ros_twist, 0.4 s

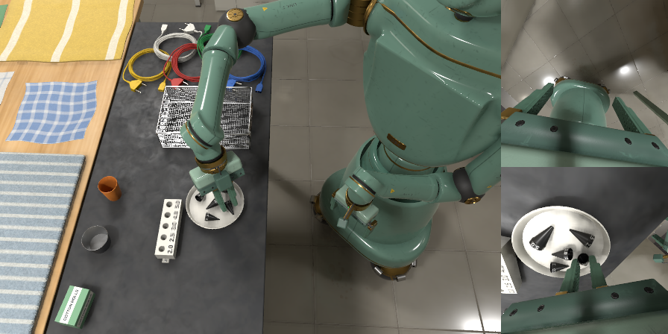R 625 -151 885, 8 37 -92, -98 21 0, 19. L 347 36 670, 0 0 -100, 0 -100 0, 110. Camera 857 235 1774, -33 -41 -85, -74 67 -4

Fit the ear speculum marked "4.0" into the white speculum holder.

right_twist: {linear: {x: 0.005, y: -0.003, z: 0.064}, angular: {x: -0.14, y: -0.14, z: 0.22}}
right_gripper: {position: 0.015}
left_twist: {linear: {x: 0.000, y: 0.000, z: 0.000}, angular: {x: 0.00, y: 0.00, z: 0.00}}
left_gripper: {position: 0.110}
